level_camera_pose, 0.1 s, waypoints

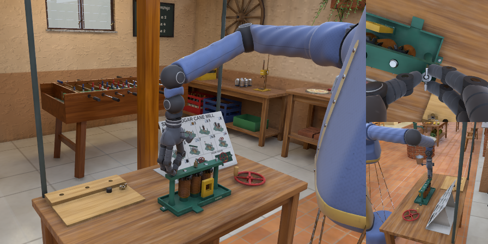R -25 517 1176, -1 100 5, -60 3 -80, 7, tips 0 -20 176, 15 10 177, -15 10 177. Base. Camera 685, 1 27 96, 100 -3 0
R494629544499600505440503420007t500500500i500500500m500500500 B500500500

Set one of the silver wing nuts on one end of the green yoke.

R494629544499600505441503419000t500505498i500497499m500495498
